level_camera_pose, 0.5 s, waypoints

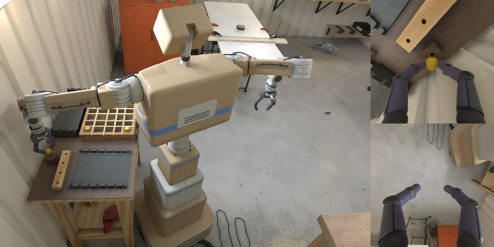R 541 945 1143, 0 100 0, -100 0 -9, 49, tips 0 -33 146, 0 33 147. L -627 1051 831, 0 100 0, -58 0 -81, 21, tips 0 18 146, 0 -19 146. Base. Camera 1137, 6 69 72, 100 -8 0
R635736536500600500400500491049t500500500i500500500 L343763458500600500442500419021t500500500i500500500 B500500500

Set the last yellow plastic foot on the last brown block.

R635736536500600500400500491050i500501500 L345767456500600500442500419007t500488495i500519493
